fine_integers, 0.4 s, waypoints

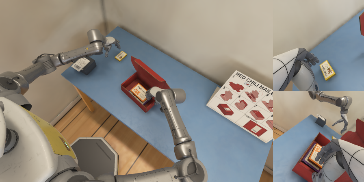R 620 -112 918, 0 0 -100, 0 100 0, 32, tips 15 26 134, 24 75 135, 6 75 135, -12 75 132. L 702 346 921, -1 -1 -100, -100 -7 1, 100, tips 9 8 133, 25 -109 135, 7 -109 135, -11 -110 131. Base. Camera 246 -297 1828, 34 29 -89, 70 -71 3
62046,-11194,91781,-48,31388,-33,3232,1462,2631,13367,2443,7499,13506,643,7468,13545,-1161,7520,13160,70156,34617,92076,22897,-21302,16,10034,914,756,13317,2505,-10902,13536,690,-10894,13478,-1091,-10960,13105,0,0,0

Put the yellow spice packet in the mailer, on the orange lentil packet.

62064,-11273,91752,-51,31401,-9,3300,1416,2561,13446,2500,7552,13555,646,7487,13551,-1160,7516,13163,77239,34520,90457,23191,-21161,38,10055,913,818,13336,2502,-10899,13538,688,-10906,13478,-1089,-10959,13101,-2,1,6
